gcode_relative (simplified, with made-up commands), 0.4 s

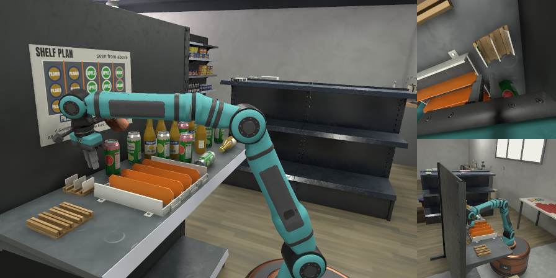R 797 295 97, -4 -20 -98, 98 -18 0, 13. Base. Camera 98 1011 460, 34 -90 -26, -93 -36 4

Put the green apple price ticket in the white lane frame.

G91 G1 X14.3 Y17.7 Z0.3 A-1.0 B0.3 C-8.0 S13.5
